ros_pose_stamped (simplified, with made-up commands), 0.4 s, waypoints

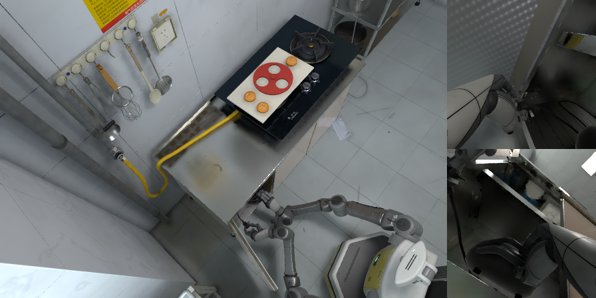R 842 -91 64, 97 -18 -16, 16 -2 99, 25, tips 16 31 132, 19 76 134, 6 68 132, -11 72 131. L 799 113 89, 80 -25 -55, -29 -96 0, 2, tips 18 -44 130, 15 -77 134, 7 -47 70, -11 -46 62. Base. Camera 573 388 1953, 31 -31 -90, -85 -52 -11
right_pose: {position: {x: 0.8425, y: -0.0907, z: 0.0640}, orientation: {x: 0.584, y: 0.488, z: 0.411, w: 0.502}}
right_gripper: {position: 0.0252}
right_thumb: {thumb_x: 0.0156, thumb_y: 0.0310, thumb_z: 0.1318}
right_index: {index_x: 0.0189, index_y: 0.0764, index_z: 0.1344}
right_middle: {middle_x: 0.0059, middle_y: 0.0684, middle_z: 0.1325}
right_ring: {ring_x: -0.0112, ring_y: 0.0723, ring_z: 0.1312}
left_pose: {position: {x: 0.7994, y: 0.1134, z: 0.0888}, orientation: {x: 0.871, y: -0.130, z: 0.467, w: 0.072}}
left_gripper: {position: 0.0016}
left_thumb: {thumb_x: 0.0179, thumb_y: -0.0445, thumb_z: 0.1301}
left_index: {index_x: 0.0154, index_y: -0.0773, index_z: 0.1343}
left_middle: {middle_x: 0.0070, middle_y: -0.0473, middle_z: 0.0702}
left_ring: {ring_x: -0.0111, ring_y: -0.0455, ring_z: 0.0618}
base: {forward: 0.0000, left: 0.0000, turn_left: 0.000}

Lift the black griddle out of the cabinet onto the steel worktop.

right_pose: {position: {x: 0.8354, y: -0.0877, z: 0.0957}, orientation: {x: 0.626, y: 0.526, z: 0.367, w: 0.443}}
right_gripper: {position: 0.0111}
right_thumb: {thumb_x: 0.0185, thumb_y: 0.0759, thumb_z: 0.1089}
right_index: {index_x: 0.0212, index_y: 0.0394, index_z: 0.1200}
right_middle: {middle_x: 0.0062, middle_y: 0.0612, middle_z: 0.1294}
right_ring: {ring_x: -0.0112, ring_y: 0.0621, ring_z: 0.1278}
left_pose: {position: {x: 0.7149, y: 0.1183, z: 0.1335}, orientation: {x: 0.822, y: -0.151, z: 0.543, w: 0.086}}
left_gripper: {position: 0.0000}
left_thumb: {thumb_x: 0.0210, thumb_y: -0.0795, thumb_z: 0.1087}
left_index: {index_x: 0.0295, index_y: -0.0160, index_z: 0.0970}
left_middle: {middle_x: 0.0070, middle_y: -0.0478, middle_z: 0.0681}
left_ring: {ring_x: -0.0110, ring_y: -0.0459, ring_z: 0.0608}
base: {forward: 0.0004, left: -0.0001, turn_left: -0.001}
